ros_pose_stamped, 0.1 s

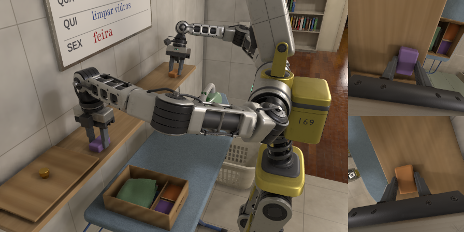R 503 -300 1142, 7 34 -94, 98 -22 -1, 39. L 533 331 1141, 0 1 -100, -100 8 0, 39. Base. Camera 57 941 1653, 30 -81 -50, -94 -33 -2
right_pose: {position: {x: 0.5028, y: -0.2997, z: 1.1419}, orientation: {x: -0.768, y: -0.616, z: -0.134, w: 0.111}}
right_gripper: {position: 0.0394}
left_pose: {position: {x: 0.5330, y: 0.3313, z: 1.1409}, orientation: {x: -0.677, y: 0.736, z: 0.002, w: 0.002}}
left_gripper: {position: 0.0394}
base: {forward: 0.0000, left: 0.0000, turn_left: 0.000}

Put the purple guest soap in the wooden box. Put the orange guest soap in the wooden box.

right_pose: {position: {x: 0.5022, y: -0.2981, z: 1.1587}, orientation: {x: -0.768, y: -0.616, z: -0.135, w: 0.111}}
right_gripper: {position: 0.0346}
left_pose: {position: {x: 0.5315, y: 0.3309, z: 1.1581}, orientation: {x: -0.677, y: 0.736, z: 0.001, w: 0.003}}
left_gripper: {position: 0.0350}
